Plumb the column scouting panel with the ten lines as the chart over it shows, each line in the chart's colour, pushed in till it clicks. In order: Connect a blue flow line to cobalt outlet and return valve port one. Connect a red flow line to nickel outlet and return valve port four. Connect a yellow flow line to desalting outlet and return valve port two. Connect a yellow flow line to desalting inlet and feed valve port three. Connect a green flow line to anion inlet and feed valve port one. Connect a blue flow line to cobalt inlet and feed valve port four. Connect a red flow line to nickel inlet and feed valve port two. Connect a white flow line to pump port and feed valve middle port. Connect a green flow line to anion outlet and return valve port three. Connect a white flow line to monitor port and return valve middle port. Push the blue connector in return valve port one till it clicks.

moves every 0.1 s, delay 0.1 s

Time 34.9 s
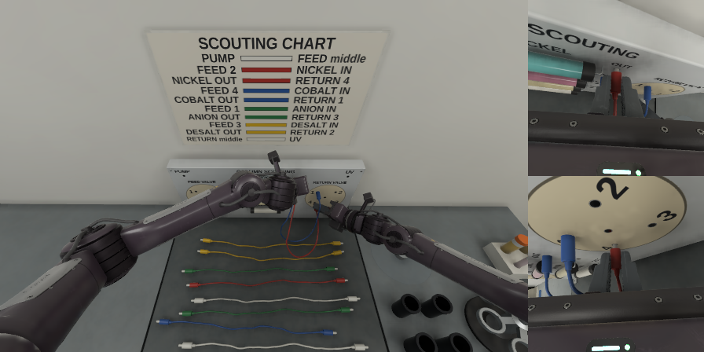C548 R543671365443549566564577499012e610597260 L521642366526570566594466499012e426602292 E500548

R501496513 L498499512
R501496516502502500500e495500509 L498499514501498499500
R501495518 L498498514
R501495517 L497498514
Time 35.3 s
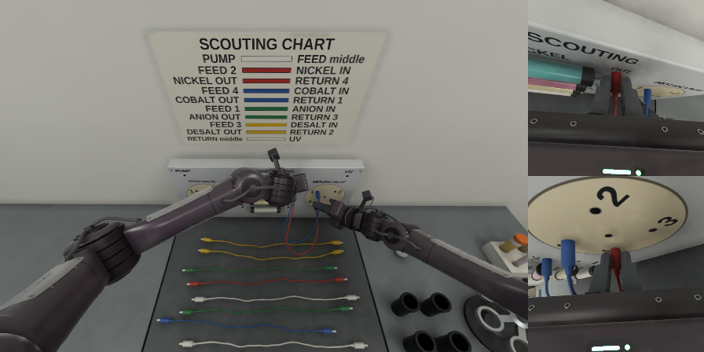C548 R543671368443549566564577499012e609597265 L521642369526571566594466499012e428602295 E500548

R501496514 L497498513
R501496509 L498499509
R500497504502502500500 L498499504502499499500
R499498501502501500500 L499499501
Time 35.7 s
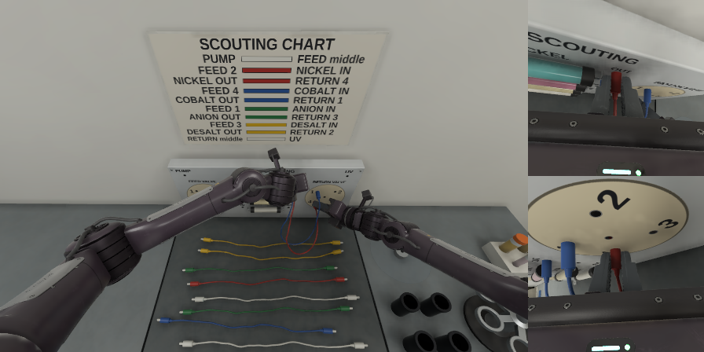C548 R543671367443549566564577499012e610597263 L521642367526570566594466499012e427602293 E500548

R499498500 L499499500501500500500
R499498500 L499499500
hold
hold
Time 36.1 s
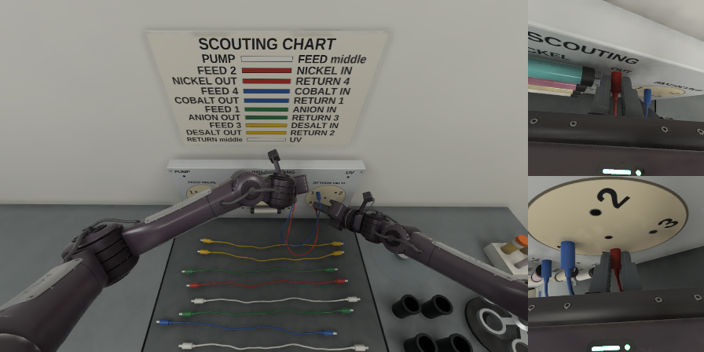C548 R543671366443548567564577499012e610597261 L521642366526570566594466499012e426602292 E500548

R499498500500500500500
hold
hold
hold
L499499499
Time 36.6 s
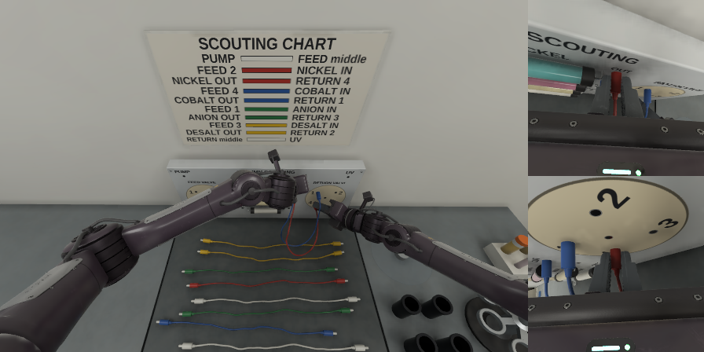C548 R543671366443548567564577499012e610597260 L521642366526570566594466499012e426602291 E500548

hold
L499499499500500500500
hold
R499498499501500500510 L499499499500500500510
R499498499501500500507 L499499499500500500507
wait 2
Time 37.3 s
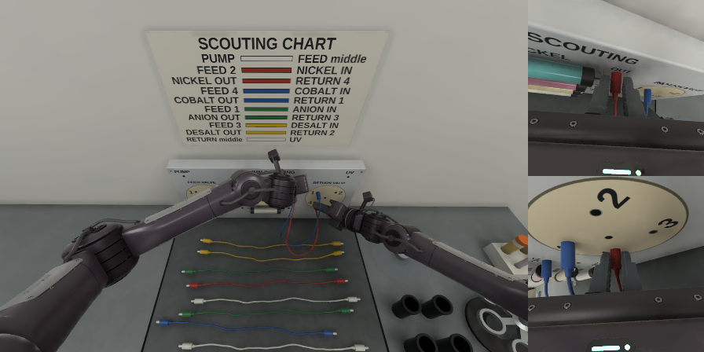C548 R543671365443548567564577499013e610597260 L521642366526570566594466499022e426602291 E500548

L499499498
hold
R500499497 L498499497
R503497493 L497495493501500500500
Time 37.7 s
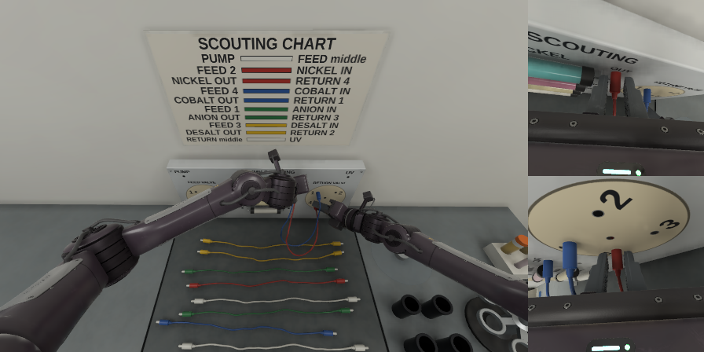C548 R543671365443548567564577500019e610597260 L521642365526570566594466499019e426602291 E500548

R506493486 L495491488501499500500
R511489475499502499500 L490489482501498500500
R516487464498505497500 L485490479501496500500
R518486456496509495500 L479498482501492501500
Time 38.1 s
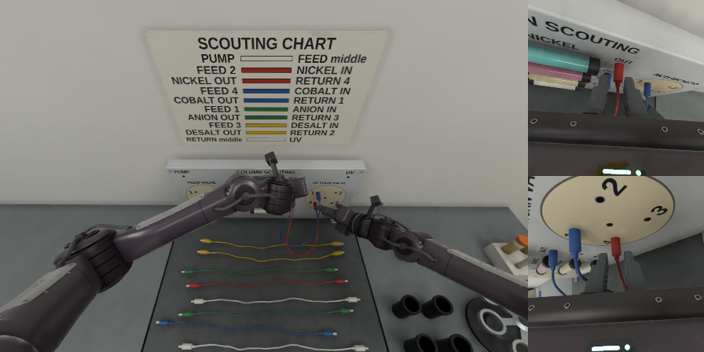C548 R548667355447550568566575496019e617590252 L517638359524569568594466501019e422604288 E500548

R518487453494512493500 L473508488502489502500
R515492454493516491500 L467517494503486503500
R510497458491520490500 L464523498503484504500
R506501463490522489500 L463525498503483505500
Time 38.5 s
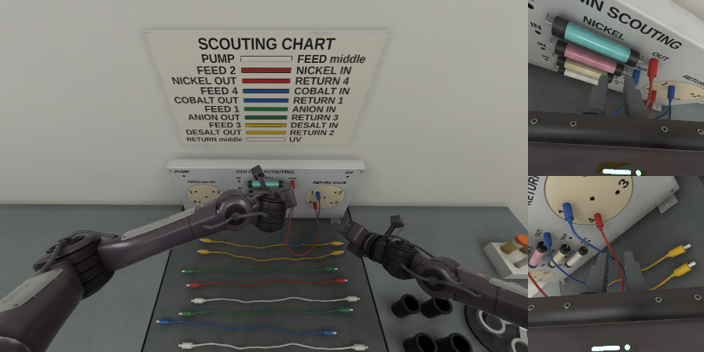C548 R555663336471563572571565471019e624579243 L504645356506568573593470519019e415602287 E500548

R504503467490523488500 L463525497503483506500
R502504468490523487500e493517506 L464525495503483507500
R502505468489523487500e489525508 L465524494503483506500
R503507471489523487500e484532510 L464524494501483505500
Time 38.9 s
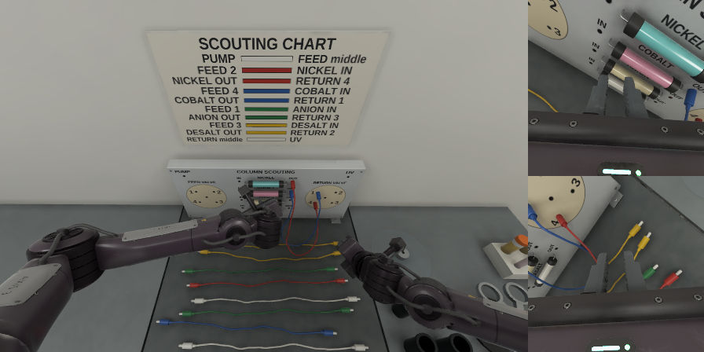C548 R557665322508577564565545439019e622584243 L488656355481564575588477542019e414599289 E500548

R503512473489523487500 L461524493499482505500
R503517478490523487500 L458524491496481503500
R504523483490523487500 L456523490494481500500
R505528487489522487500 L454523489491480499500
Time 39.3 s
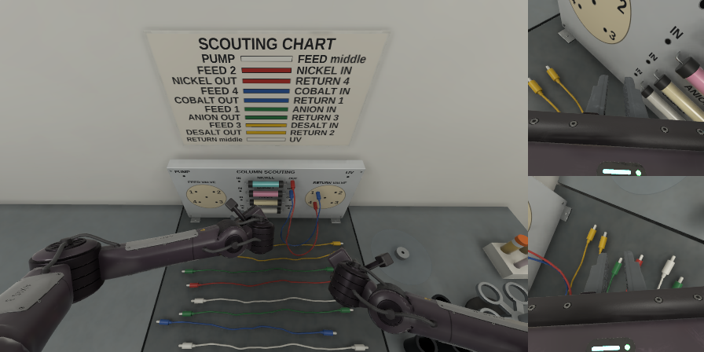C548 R560672312542580542545522414019e612599251 L470667351458566562573483566019e413605283 E500548

R505530490489522488500 L455522489490480498500
R505527498491521489500 L459521489491481498500
R503522508493518491500 L466519490493483499500
R502516523495514495500 L476517492494486500500
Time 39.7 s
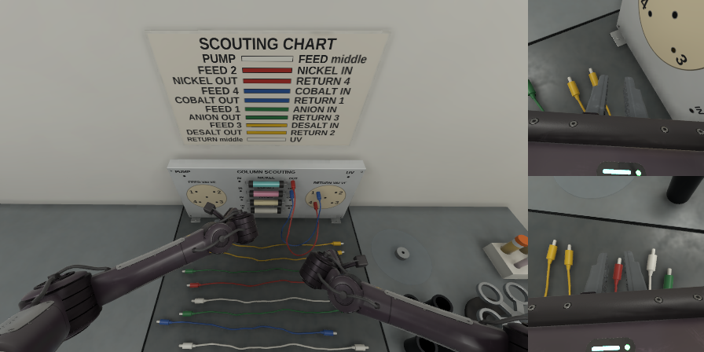C548 R562684312564576514518503402019e597613255 L453677347445574539550492586019e413614272 E500548

R501511536497510497500 L485515495496488501500
R500508544499508499500 L491512497498490501500
R500506547500507500500 L495511498498491501500
R500504543501506500500 L496511497499492502500
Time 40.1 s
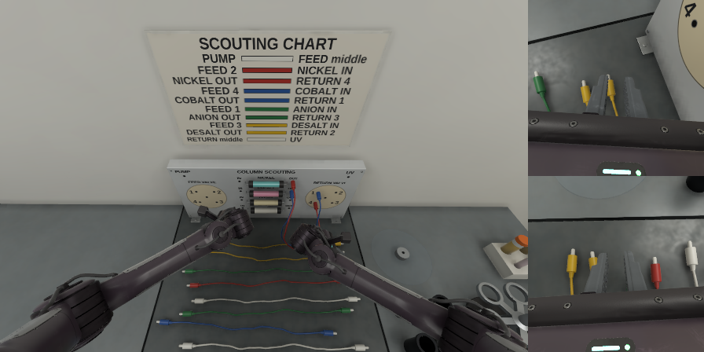C548 R563689330567574502504499400019e581619263 L448683346439575525536498593019e418616271 E500548

R500503536501505500500 L496509497499493502500
R500501525501504501500 L497506497499495501500
R500500514501502501500 L499503498500497500500
R500499505 L499501498
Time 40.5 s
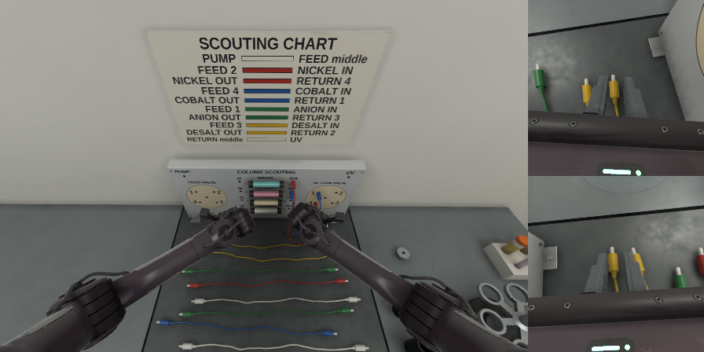C548 R563690341567574498497500400019e572618270 L447686345436574519528499596019e422617272 E500548

hold
hold
hold
hold
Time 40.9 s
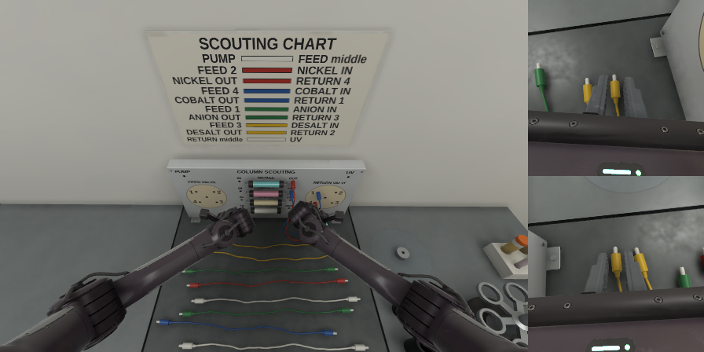C548 R563690342567574499498500400019e572618271 L446687345436574519528499596019e422617272 E500548

R500499500500501500500
L501499499
R499498500
hold
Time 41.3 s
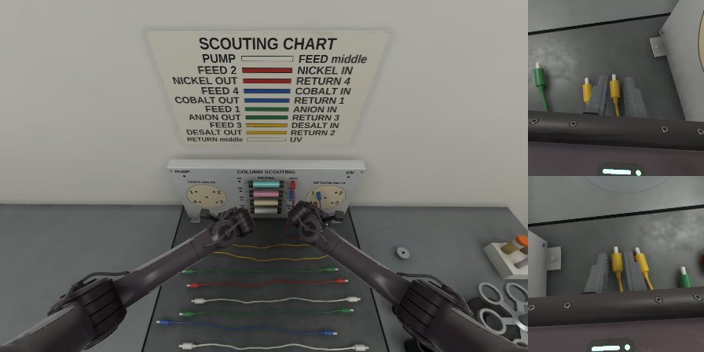C548 R563690342567574498497500400019e571618271 L447687345436574519528499596019e422617272 E500548

hold
hold
hold
R500499499500500500500 L500503500500498501500
R500501499500499500500 L500507499499495501500
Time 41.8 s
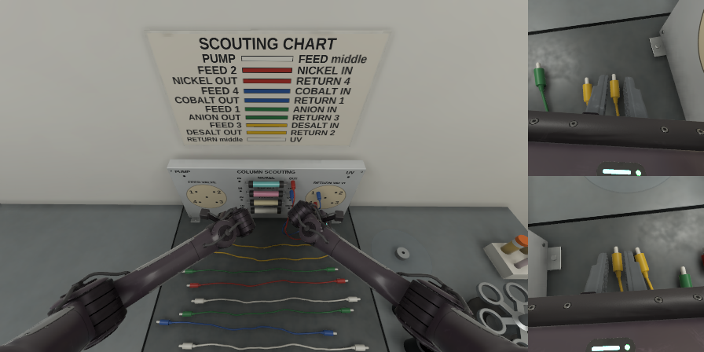C548 R563690342567574499497500400019e571618271 L447687345435574518527500596019e423617273 E500548

R499504499 L501510499499492500500
R500506499500499500500 L501513500500491500500
R500508499 L501513499500494500500
R500509498500499500500 L500511499500497500500
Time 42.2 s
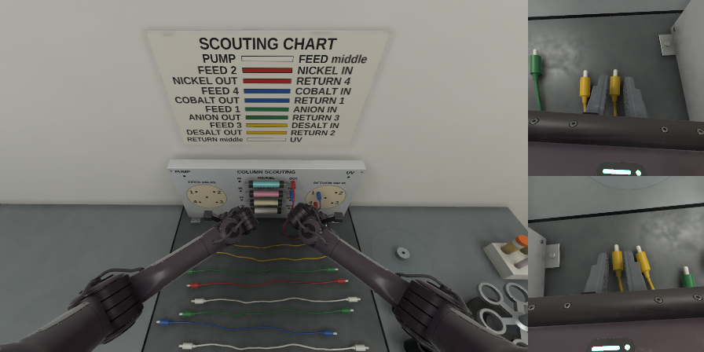C548 R563693342567574500499500400019e570618271 L447693345433574510516501599019e430618274 E500548

R499507498 L500508499
R500504499 L499504499
R500501499 L500502499
R500500499 L500500499
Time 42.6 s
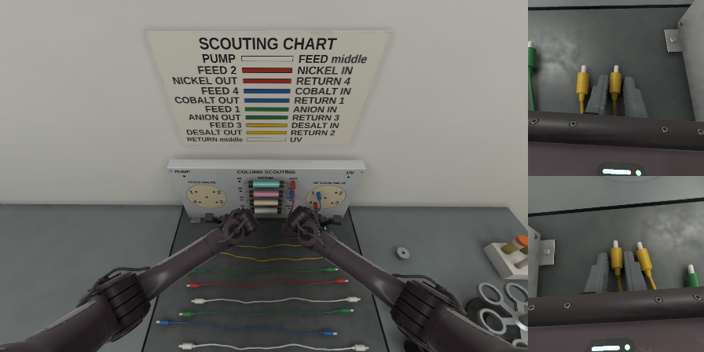C548 R563695342567574500500501400019e569619271 L447696345433574509515501599019e432618275 E500548

hold
hold
R500499499500500500481 L500499499500500500481
hold
hold
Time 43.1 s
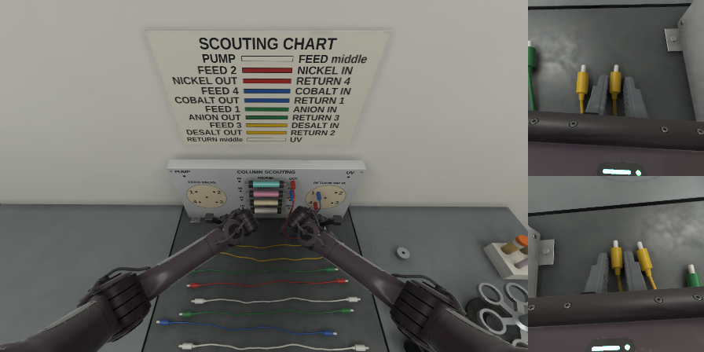C548 R563696342567574500500501400019e569619271 L447695345433574509515501599014e432618275 E500548

hold
hold
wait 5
R501499499
hold
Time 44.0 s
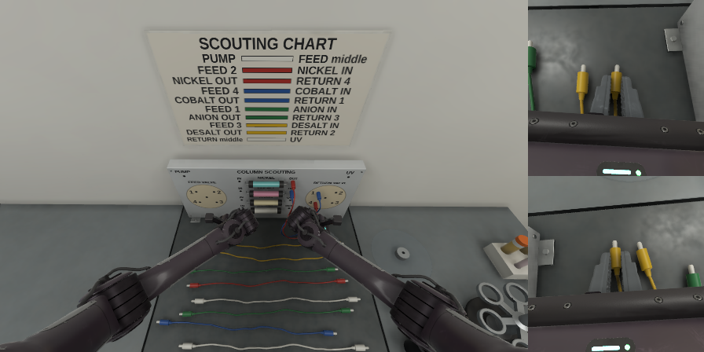C548 R563695342567574500500501400012e569619271 L447695345433574509515501599012e432618275 E500548

hold
hold
R500496496500499501500 L499497496
R500492492500498501500 L499493491501501499500
R500487485501496501500 L500487483502504498500
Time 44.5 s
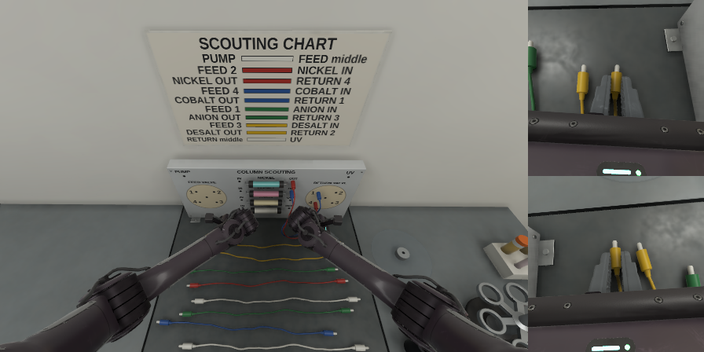C548 R563695341566575501501500400012e572619269 L447695344434574510515500599012e429618273 E500548

R499483477502493502500 L501483476503507497500
R499481468504490503500 L501483467505509495500
R498482462504488504500 L502483460506511494500
R497483460505485504500 L505483458506514493500
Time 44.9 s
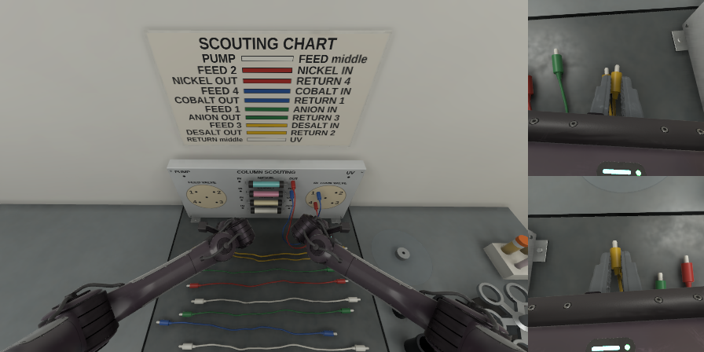C548 R562687330562577513514505401012e589617258 L448688332440577522526493596012e411618263 E500548

R497483463506483505500 L509483461506516491500
R497480474506481506500 L517480472505517490500
R498477487506479507500 L527476486505519489500
R499473500507478508500 L537472502504520487500
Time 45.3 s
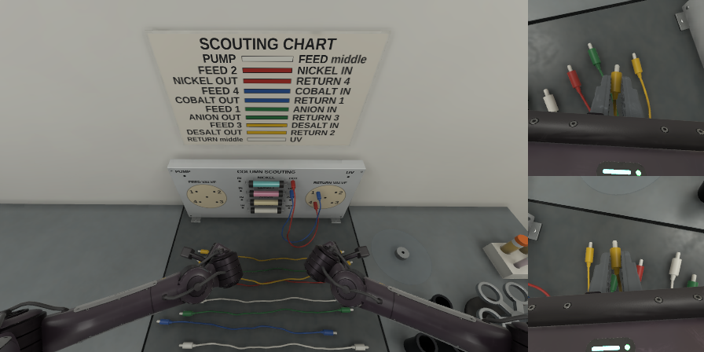C548 R561679317549580535539516409012e608605252 L454679319460581542548480586012e396609260 E500548

R499470509508476508500 L543470512503522486500
R499469514509475508500e526470470 L546470516503522487500e503507489
R500469516509476508500e524468471 L547473518505522487500e506507496
R500472520508476508500 L548484521508521486500
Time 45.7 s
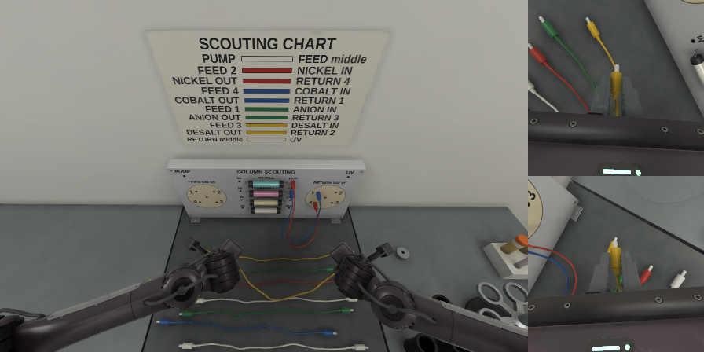C548 R561666321522578558565532432012e620591240 L472667324492584554567464565012e395611256 E500548

R499476523507476508500 L550496523510520486500
R500481526506476507500 L551509526513518486500
R501483529506477506500 L551518528516517486500
R501485530506478506500 L548520528518516487500
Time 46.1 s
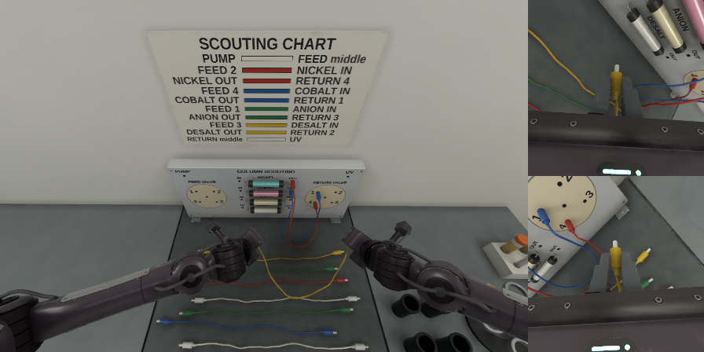C548 R561656332491573568581546463012e626576239 L495667334526572564572441536012e400609268 E500548

R499488529506479506500 L546519527517515488500e530509518
R496494530506483505500 L540519527513513490500
R493501531505487504500 L532517529509511493500
R492506529504491503500 L522514526505508496500
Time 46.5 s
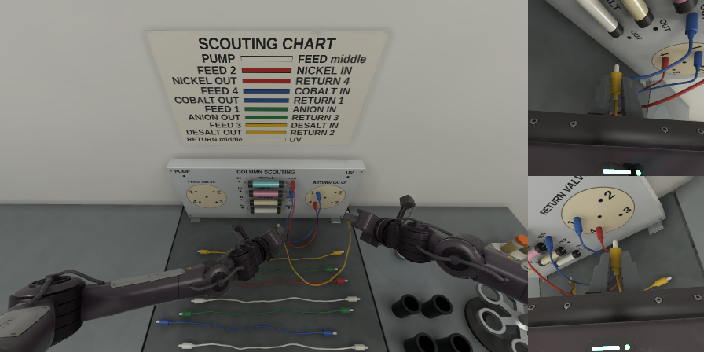C548 R560653346466565568584554491012e624580242 L514676347551551569566425507012e413613274 E500548

R493507524502495502500 L512510523502505498500
R494505515501498501500 L505506515501503500500
R496501507501499500500 L501502508
R498499501 L500499503
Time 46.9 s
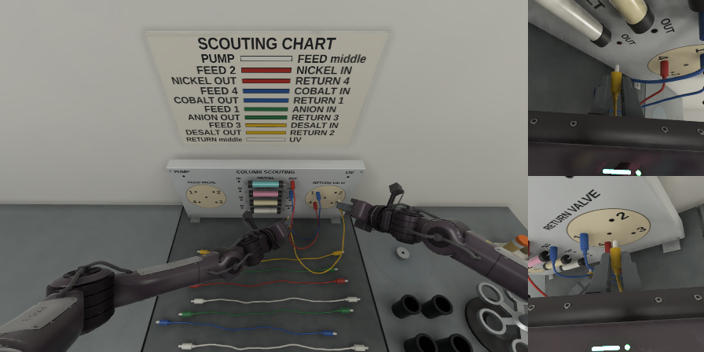C548 R558656355459562567582557498012e620587245 L520680355557547567564423499012e419613276 E500548

hold
hold
hold
hold
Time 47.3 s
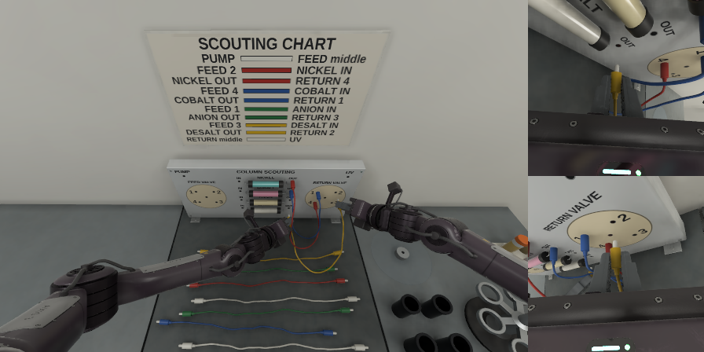C548 R558656356459562567583556499012e620587246 L520680356557547567564424499012e420613277 E500548

hold
R498499499 L498499499
hold
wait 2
R499499504 L500500504498502500500
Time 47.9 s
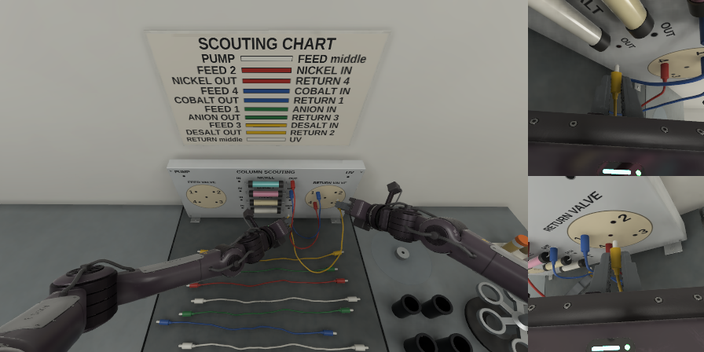C548 R558656356459562567583556499012e620587246 L520680356557547567564424499012e419613277 E500548

R499499509501499500500 L501500510497503500500e505493511
R498499512 L500499513498502500500
R499500512 L499499513
R499499510 L499499510
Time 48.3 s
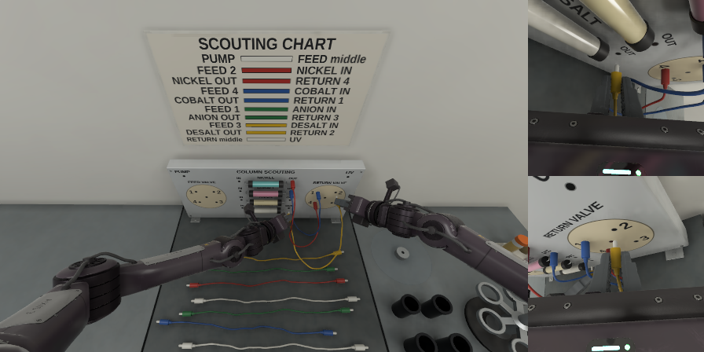C548 R558656360458561567582557500012e618590249 L520680361559549564564424500012e421611280 E500548

R500498506 L499498507
R500498504 L499498505
R499498505 L499498505
R500497507501501500500 L498499507
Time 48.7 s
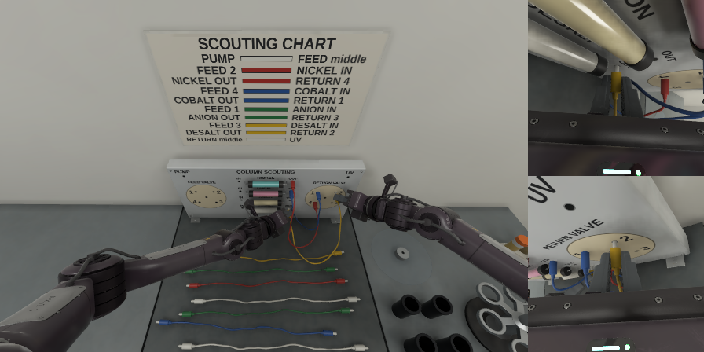C548 R558656363458561567583556500012e617592251 L521680364559549564564424500012e423611282 E500548

R500497509 L498499508
R500497512 L497498510501499499500
R501496513 L497498512
R501496516 L497498515501498500500
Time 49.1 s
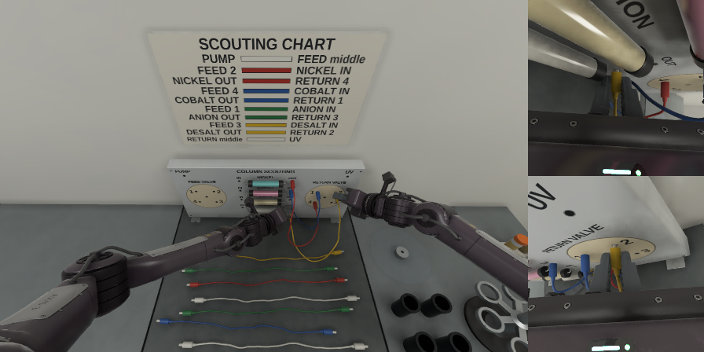C548 R558656366458562566583556500012e616593254 L520680367560549563564423499012e424611284 E500548

R501496518503502500500 L497498516
R501496516 L496497514
hold
R501497509 L497498509
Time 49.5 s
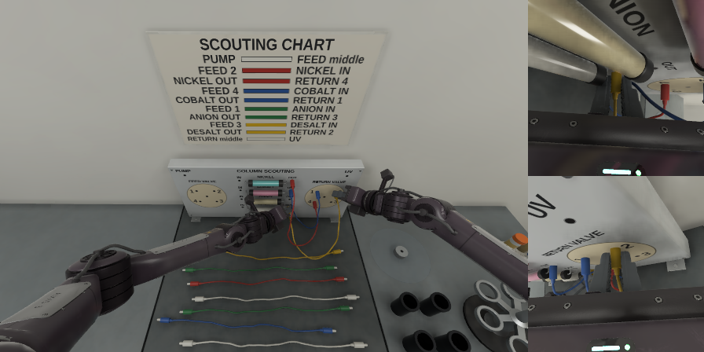C548 R558656368458562566583556500012e615594256 L521680369560550563564423500012e425610286 E500548

R500498504503502500500 L498499504
R500498501502501500500 L498499501501499500500
R499498500 L498499500
R499499500 L498499500
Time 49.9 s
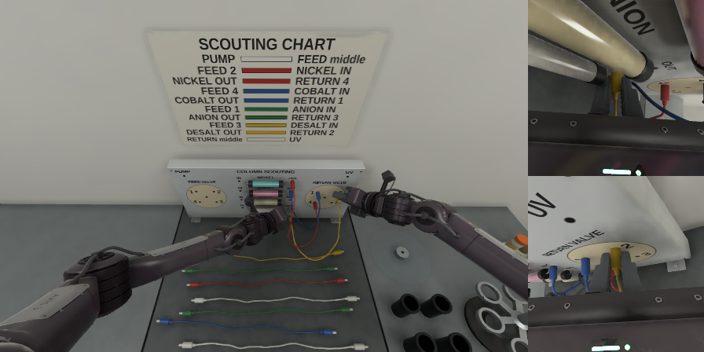C548 R558656366458562566582557500012e616593253 L521680367560550563564423499012e424611283 E500548

Le501498503
hold
hold
R499499499500500500500
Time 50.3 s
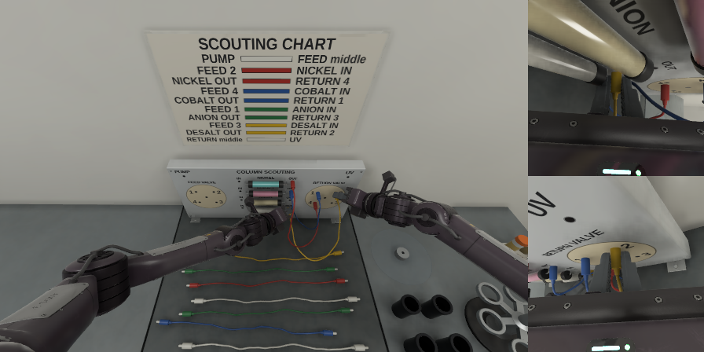C548 R558656365458561567582557500012e616593252 L521680366559549564564423500012e424610283 E500548

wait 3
R499499498500500500510 L498499499500500500510
R499499498500500500507 L498499499500500500507
hold
hold
